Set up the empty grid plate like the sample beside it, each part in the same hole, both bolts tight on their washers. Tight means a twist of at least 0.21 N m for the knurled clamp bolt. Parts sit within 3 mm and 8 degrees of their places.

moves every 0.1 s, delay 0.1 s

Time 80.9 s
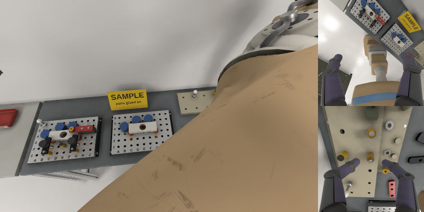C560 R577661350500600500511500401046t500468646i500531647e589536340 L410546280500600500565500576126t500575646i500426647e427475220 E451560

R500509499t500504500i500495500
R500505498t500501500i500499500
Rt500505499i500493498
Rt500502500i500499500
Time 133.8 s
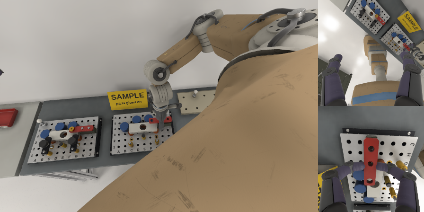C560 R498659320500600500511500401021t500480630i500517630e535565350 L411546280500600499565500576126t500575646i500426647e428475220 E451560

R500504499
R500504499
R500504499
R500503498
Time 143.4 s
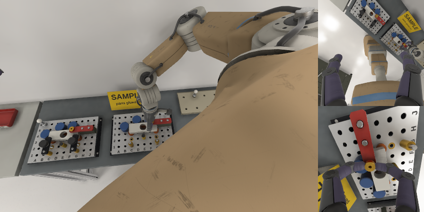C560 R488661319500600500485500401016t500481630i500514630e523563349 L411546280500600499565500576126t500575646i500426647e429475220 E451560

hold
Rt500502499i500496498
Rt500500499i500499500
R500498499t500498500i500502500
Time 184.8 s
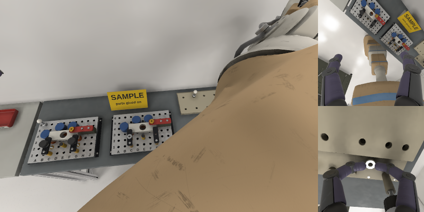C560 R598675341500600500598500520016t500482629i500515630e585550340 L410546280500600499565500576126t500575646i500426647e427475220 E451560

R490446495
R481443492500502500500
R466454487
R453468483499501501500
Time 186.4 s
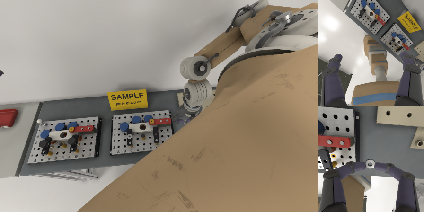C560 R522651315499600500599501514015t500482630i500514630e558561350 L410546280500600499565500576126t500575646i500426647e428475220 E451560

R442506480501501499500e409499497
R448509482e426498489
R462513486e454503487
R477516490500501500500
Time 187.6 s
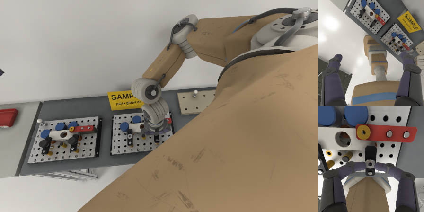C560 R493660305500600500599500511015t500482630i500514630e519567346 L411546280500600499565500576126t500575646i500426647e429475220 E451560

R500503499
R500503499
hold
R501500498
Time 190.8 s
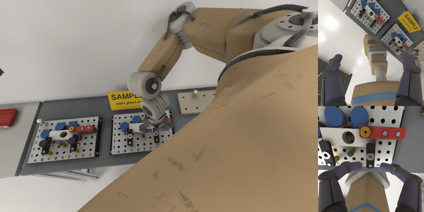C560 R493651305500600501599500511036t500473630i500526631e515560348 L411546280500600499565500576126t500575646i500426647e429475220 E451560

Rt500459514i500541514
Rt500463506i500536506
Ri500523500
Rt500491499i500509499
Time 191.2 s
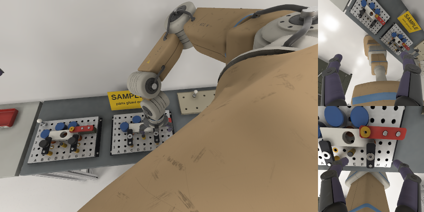C560 R493651305500600501599500511114t500435647i500565648e515560348 L411546280500600499565500576126t500575646i500426647e429475220 E451560

hold
Rt500499500
R502496500500503500500t500511500i500488500
R505490503500509500500t500512500
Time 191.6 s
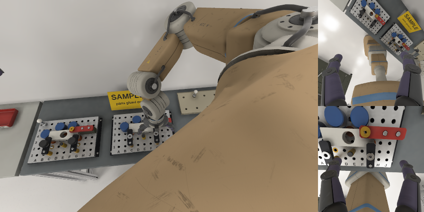C560 R493651305500600501599500511126t500426646i500574646e515560348 L411546280500600499565500576126t500575646i500426647e429475220 E451560

R509487509499515500500t500511500i500489500e512486510
R514489515499518500500t500508499i500489499
R518492519499521500500t500506500i500488500
R521495521498523500500t500505500i500488500
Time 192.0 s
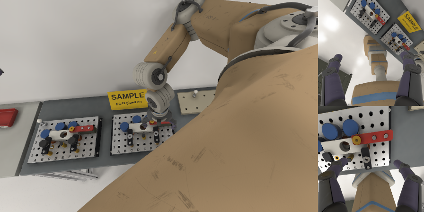C560 R498647310500600499600500490100t500441646i500557647e520555351 L411546280500600499565500576126t500575646i500426647e429475220 E451560

R522496523498525500500t500506500i500487500
R522498523499526500500t500507500i500488500
R522499523499527501500t500508500i500488500
R522499523499529501500t500508500i500488500
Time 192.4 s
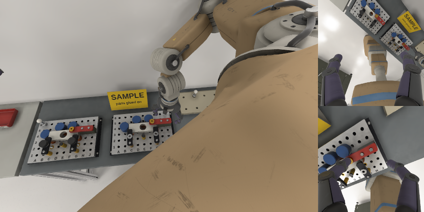C560 R506646320499600497590500456078t500448646i500543647e537552355 L411546280500600499565500576126t500575646i500426647e428475220 E451560

R523499524499531501500t500508500i500488500
R523499524499531501500t500508500i500488500
R522499523499532502500t500508500i500495500
R522499523499532502500t500511500i500495500
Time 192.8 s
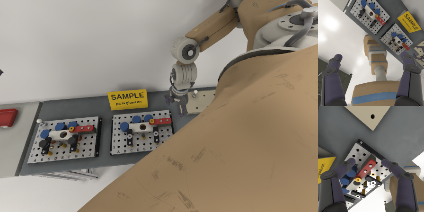C560 R515647330496600496562500422055t500458646i500529647e556548355 L410546280500600499565500576126t500575646i500426647e428475220 E451560

R522499523499532502500t500512500i500497500
R523499524500533502500t500512500i500497500
R522498523500532502500t500502499i500494499
R522499523500532502500t500504500i500499500
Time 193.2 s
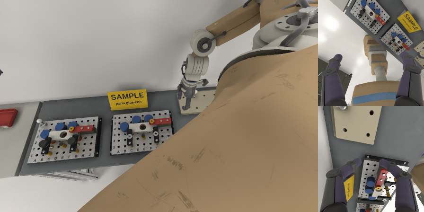C560 R524647340492600498521500402037t500472646i500526647e570544351 L410546280500600499565500576126t500575646i500426647e428475220 E451560

R523499523501532502500t500503499i500496499
R523499523501531502500t500503500i500502500
R522499523501530502500
R521500523501528502500
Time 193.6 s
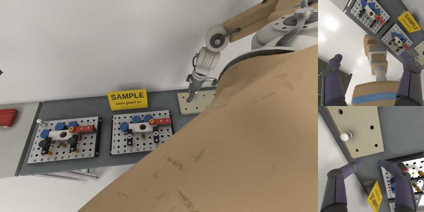C560 R533647351489599503476500403033t500474646i500524646e580540347 L410546280500600499565500576126t500575646i500426647e428475220 E451560

R520501522501527502500
R520502520501526501500
R517504518502524501500
R515506514502522501500
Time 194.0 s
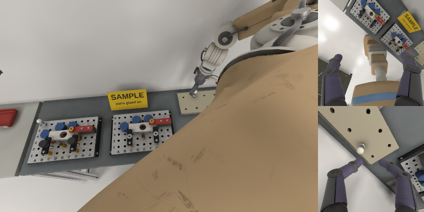C560 R541648360489599507442500419035t500474646i500525646e584537344 L410546280500600499565500576126t500575646i500426647e428475220 E451560

R511507510502520501500
R506507505501517501500
R503507502501513500500
R501507500501507500500
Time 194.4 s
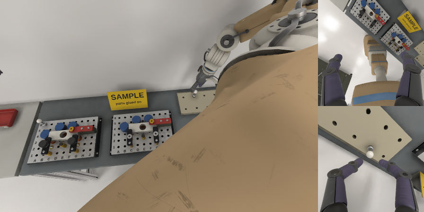C560 R545652365490599512422500437035t500474646i500525646e584538344 L410546280500600499565500576126t500575646i500426647e428475220 E451560

R501505499
R500502498
hold
hold
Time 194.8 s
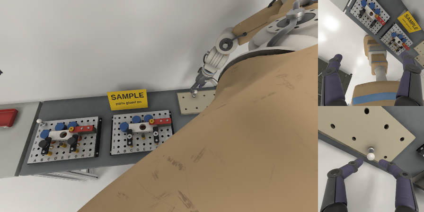C560 R545654365491599513420500440035t500474646i500525646e583539345 L410546280500600499565500576126t500575646i500426647e428475220 E451560

hold
hold
hold
R500497499
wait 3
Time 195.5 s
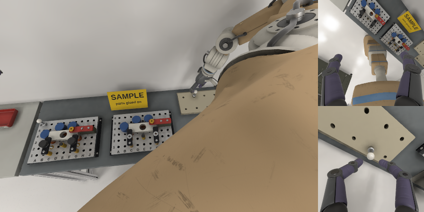C560 R545654365491599513420500440035t500474646i500525646e583539345 L410546280500600499565500576126t500575646i500426647e428475220 E451560

R500508499
R500518499
R500526498e483513509
R501527498
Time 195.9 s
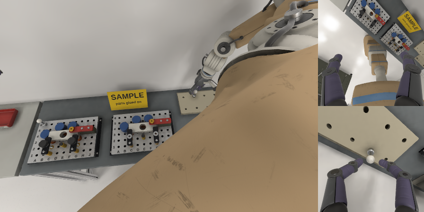C560 R545659365491599513420500440035t500474646i500525646e581541346 L410546280500600500565500576126t500575646i500426647e428475220 E451560

R500522499500500500500
R501516497
R500509498
R501505499
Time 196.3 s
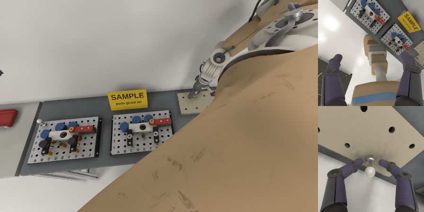C560 R545668365491599512420500440035t500474646i500525646e575547348 L410546280500600499565500576126t500575646i500426647e428475219 E451560

hold
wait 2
Rt500505500i500496500
hold
hold
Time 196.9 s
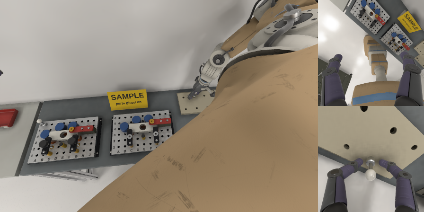C560 R545669365491599512420500440033t500475646i500525646e574548348 L410546280500600499565500576126t500575646i500426647e428475220 E451560

Rt500505500i500496500
Rt500505500i500496500
hold
Rt500505500i500496500
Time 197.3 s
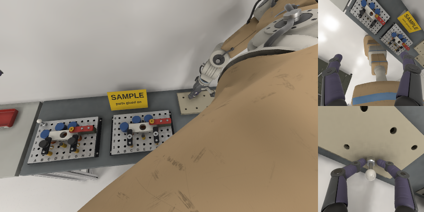C560 R545669365491599512420500440022t500481646i500520646e574548348 L410546280500600499565500576126t500575646i500426647e428475220 E451560

Rt500505500i500496500
Rt500499500
R499499498t500503499i500497499
Rt500507497i500491497
Rt500512495i500486494
R500493498t500512495i500486494
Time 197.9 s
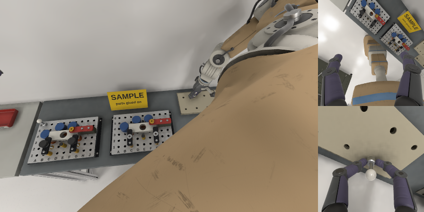C560 R545669365491599512420500440016t500484646i500516646e574548348 L410546280500600499565500576126t500575646i500426647e428475220 E451560

R500483498i500486494
R495471497
R488462495
R474462490
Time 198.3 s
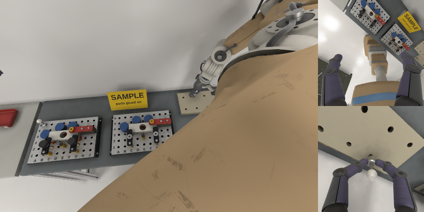C560 R544664364491599512420500440014t500485646i500516646e577545347 L410546279500600499565500576126t500575646i500426647e427475219 E451560

R457470484
R444480480
R437487479
R437491478e449514519
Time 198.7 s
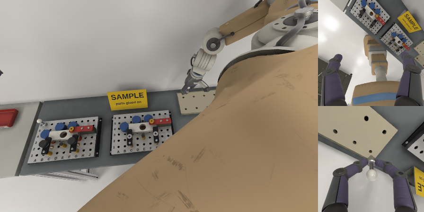C560 R529652359491599512420500440014t500485645i500516646e574543349 L410546280500600499565500576126t500575646i500426647e427475220 E451560

R436492477e441513517
R438492477e438511513
R437492477
R438492477
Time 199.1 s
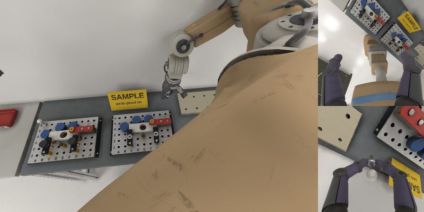C560 R503649350491599512420500440014t500485645i500516646e552548355 L410546280500600499565500576126t500575646i500426647e428475219 E451560

R439493477
R437492476
R437492477
R438493477e438501479
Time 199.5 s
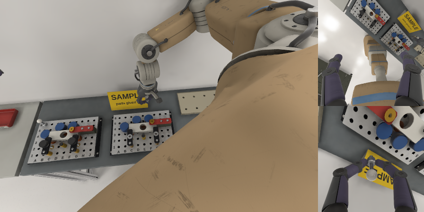C560 R478647341491599512420500440014t500485645i500516646e527552354 L411546280500600499565501576126t500575646i500426647e428475219 E451560

R437497477e439501473
R444508479e447506469
R455524482
R471533487501500501500
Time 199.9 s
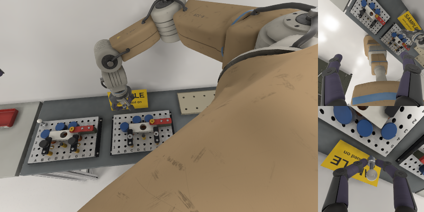C560 R454647333492599512420500440014t500485645i500516646e503553343 L411546280500600499565500576126t500575646i500426647e429475220 E451560

R486532493
R496524498
R500516500
R502508500
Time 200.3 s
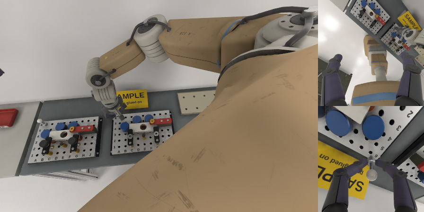C560 R445659329492599512420501441014t500485645i500516646e495561333 L411546280500600500565500576126t500575646i500426647e429475220 E451560

hold
R501499499
hold
hold
hold
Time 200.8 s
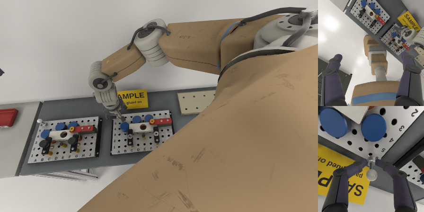C560 R445662329491599512420500440014t500485645i500516646e495562333 L411546280500600499565500576126t500575646i500426647e429475220 E451560

hold
R502499499
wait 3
R501499499
R502500500
R502502500499500501500
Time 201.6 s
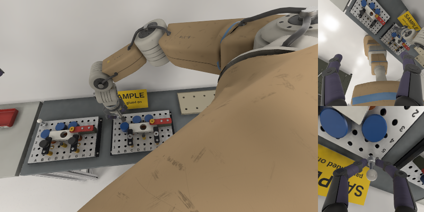C560 R445662329491599513420500440014t500485645i500516646e495562333 L411546280500600499565500576126t500575646i500426647e429475220 E451560

R502503500
R501504499
R500504499
R500504499
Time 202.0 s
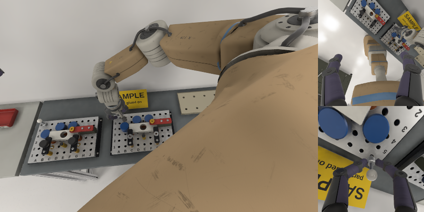C560 R446664330490599511420499440014t500485645i500516646e496563333 L411546280500600499565500576126t500575646i500426647e429475220 E451560

R501504499
R501504499
R501505499
R501504499
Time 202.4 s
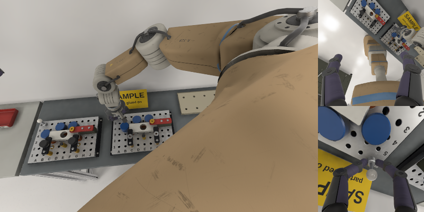C560 R446666330490599511420499440014t500485645i500516646e496565332 L411546280500600499565500576126t500575646i500426647e429475220 E451560

hold
hold
Rt500510497
Rt500505499i500493498
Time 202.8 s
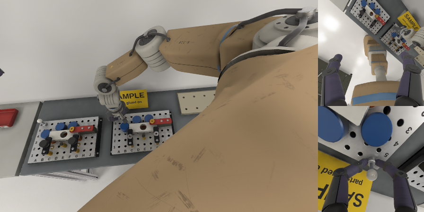C560 R446668330490599512420499440014t500485645i500516646e496566331 L411546280500600500565500576126t500575646i500426647e429475220 E451560

Rt500499500i500501500
Rt500497500i500502500
Rt500495500i500504500
Rt500487500i500511500
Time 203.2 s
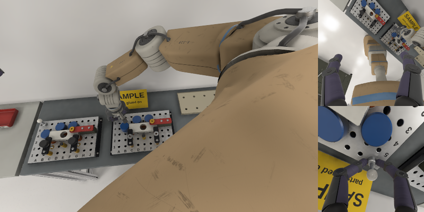C560 R446668330490599512420499440018t500484646i500518646e495566331 L411546280500600500565500576126t500575646i500426647e429475220 E451560

Rt500483500i500514500
Rt500483499i500510500
Rt500488499
Rt500498500
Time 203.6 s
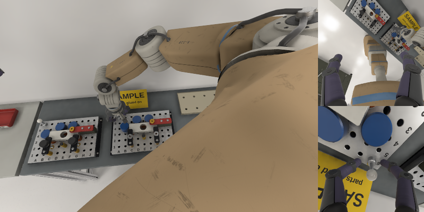C560 R446668330490599512420499440046t500468646i500530646e495566331 L411546280500600499565500576126t500575646i500426647e429475220 E451560

Rt500504501
hold
hold
Rt500502500
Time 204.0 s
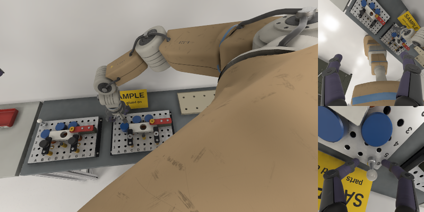C560 R446668330490599512420499440048t500467646i500531646e496566331 L411546280500600499565500576126t500575646i500426647e429475220 E451560

hold
R501496498
R501493498t500501500
R501486499
R501480499
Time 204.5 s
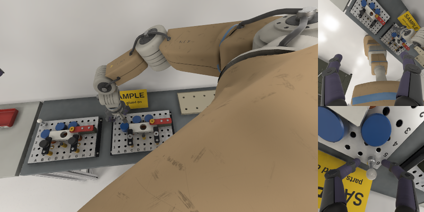C560 R446667330490599512420499440046t500468646i500531646e496565332 L411546280500600499565500576126t500575646i500426647e429475220 E451560

R501473499
R501466499
R511467500500497499500e507481516
R527471500500491499500e519480524
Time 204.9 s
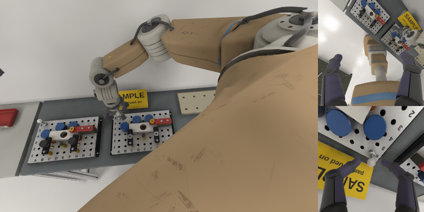C560 R446657330490599512420499440046t500469646i500531646e497560336 L411546280500600499565500576126t500575646i500426647e429475220 E451560

R546480500499487499500
R560489501499484498500
R568495501499482498500
R570498501499481498500
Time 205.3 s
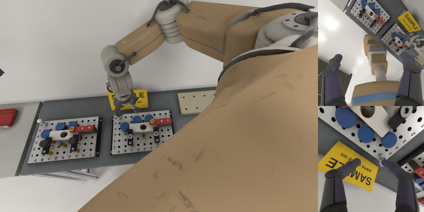C560 R462648330489599510430499428046t500469646i500531646e510554348 L411546280500600500565500576126t500575646i500426647e429475220 E451560

R571498500498479498500
R569499500499478498500
R568498500499477498500
R568498499499476498500
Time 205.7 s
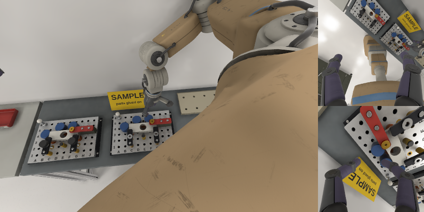C560 R490648331488599506454500411046t500469646i500531646e535551355 L411546280500600499565500576126t500575646i500426647e428475220 E451560

R568498499499475498500
R569498500499474498500
R568498500500473498500
R567498500500472498500
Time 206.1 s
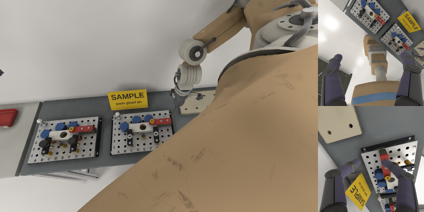C560 R517648332490599501487500401046t500469646i500531646e564546353 L410546280500600499565500576126t500575646i500426647e428475220 E451560

R567498500500471498500
R567497501500471498500
R569497500501470498500e543474464
R568498500501470498500e536477466
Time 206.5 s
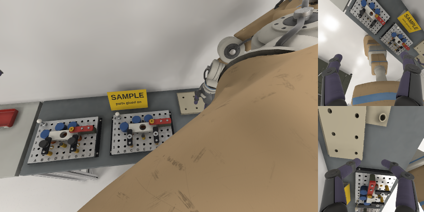C560 R545647333493600497526499403046t500469646i500531646e587536341 L410546280500600499565500576126t500575646i500426647e428475220 E451560

R569498500501469499500
R567498500501469499500
R567498500502469498500
R569497500502469498500
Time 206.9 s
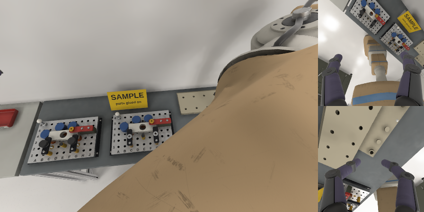C560 R572647334496600496563500423046t500469646i500531646e599527329 L410546280500600499565500576126t500575646i500426647e427475220 E451560

R565499500502470499500e507490487
R563502500502470499500e504497493
R552506500502469499500e500505501
R535511499502470499500
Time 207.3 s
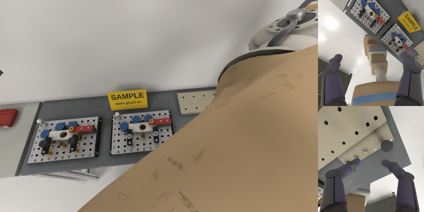C560 R599648335499600498590500456046t500469646i500531646e603522323 L410546280500600499565500576126t500575646i500426647e427475220 E451560

R517513499502478500500
R506510499501489500500e492512514
R501505498e492508513
R500501498
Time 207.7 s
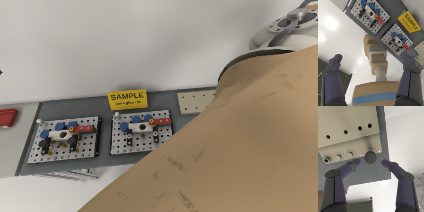C560 R609652335499600499599501485046t500469646i500531646e600526327 L410546280500600499565500576126t500575646i500426647e427475220 E451560

hold
hold
hold
hold
hold
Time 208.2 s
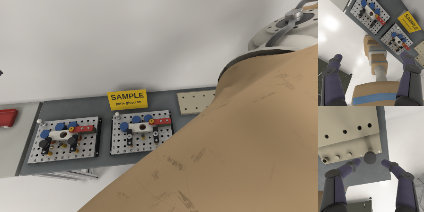C560 R609653335500600499599500485046t500469646i500531646e599527329 L410546280500600499565500576126t500575646i500426647e427475220 E451560

R499499499
hold
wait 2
R500501500501500499500e492503510
R500506499e484509520
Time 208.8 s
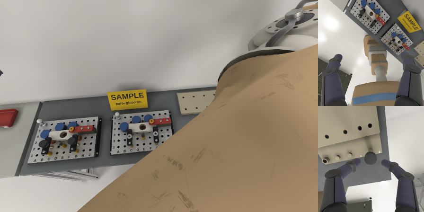C560 R609653335500600499599500485046t500469646i500531646e599527329 L410546280500600499565500576126t500575646i500426647e427475220 E451560

R499511498500500500500e482517522
R499512498e485519517
R500509499
R500505498
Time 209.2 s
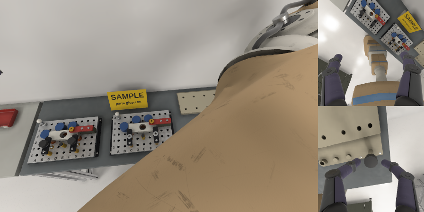C560 R608657335500600499599500485046t500469646i500531646e593533336 L410546280500600499565500576126t500575646i500426647e427475220 E451560

hold
hold
R500499499
hold
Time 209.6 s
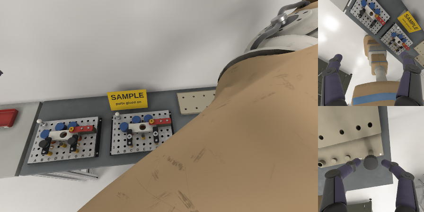C560 R608659335500600500599500485046t500469646i500531646e592535337 L410546280500600500565500576126t500575646i500426647e427475220 E451560

hold
Rt500505500i500496500
hold
Rt500505500i500495500
